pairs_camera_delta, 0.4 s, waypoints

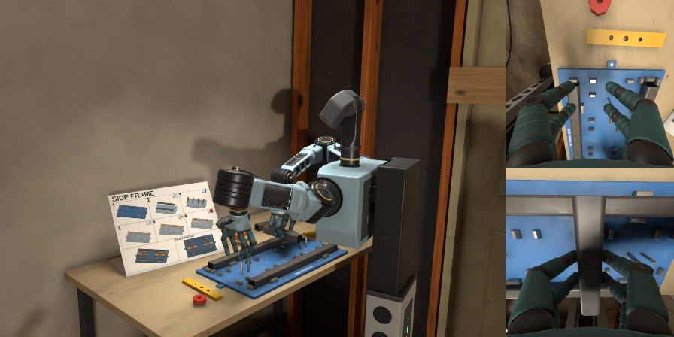R 113 249 1745, 1 98 20, 68 -16 72, 25, tips 18 -21 130, 19 21 131, -19 21 131, -19 -21 130. L -47 274 1465, 0 98 19, -73 -14 67, 42, tips 18 29 131, 19 -29 131, -19 -29 131, -19 30 131. Base. Camera 1531, 1 -98 -19

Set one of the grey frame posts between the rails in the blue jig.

R: position x=-61 y=+36 z=-80 rotation rx=-0.7 ry=+0.6 rz=+0.7 grip=-15 thumb thumb_x=+0 thumb_y=+23 thumb_z=-10 index index_x=+0 index_y=-36 index_z=-20 middle middle_x=+0 middle_y=-37 middle_z=-20 ring ring_x=+0 ring_y=+35 ring_z=-18 | L: position x=+0 y=+0 z=-1 rotation rx=+0.1 ry=+0.0 rz=-0.1 grip=+1 thumb thumb_x=+0 thumb_y=+0 thumb_z=+0 index index_x=+0 index_y=+0 index_z=+0 middle middle_x=+0 middle_y=+0 middle_z=+0 ring ring_x=+0 ring_y=+0 ring_z=+0 | base forward=+0 left=+0 turn_left=+0.0
